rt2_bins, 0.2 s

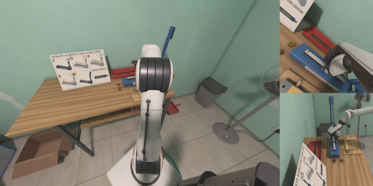R 567 -413 77, -1 -2 -100, 94 -34 0, 10, tips 21 54 177, 30 87 179, 6 84 178, -13 49 91, -27 50 83. Base. Camera 2 99 566, 54 -49 -69, -68 -73 0

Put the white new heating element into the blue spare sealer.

0 128 128 125 128 128 128 255 128 128 128 128 128 128 128 128 128 128 128 128 128 128 128 128 128 128
